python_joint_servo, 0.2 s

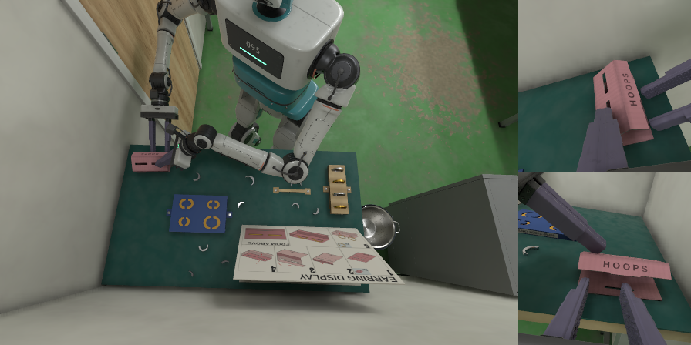R joints 2 56 -29 116 -134 17 2, 510 -181 24, 74 55 -38, 60 -80 0, 44. L joints 50 12 -66 96 -154 60 17, 553 -121 56, 58 -52 -63, -77 -61 -20, 0. Torso joints 341. Base. Camera 560 337 892, -24 -17 -96, -62 78 2
right.servo_j([0.029, 0.971, -0.501, 2.022, -2.342, 0.304, 0.035])
right.gripper.move(0.044)
left.servo_j([0.873, 0.202, -1.154, 1.670, -2.691, 1.041, 0.302])
left.gripper.move(0.000)
torso.move(0.341)
base.move(0.000, 0.000, 0.000)

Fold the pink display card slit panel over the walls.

right.servo_j([0.066, 1.128, -0.508, 2.091, -2.220, 0.365, 0.056])
right.gripper.move(0.025)
left.servo_j([0.881, 0.195, -1.227, 1.690, -2.817, 1.062, 0.346])
torso.move(0.342)
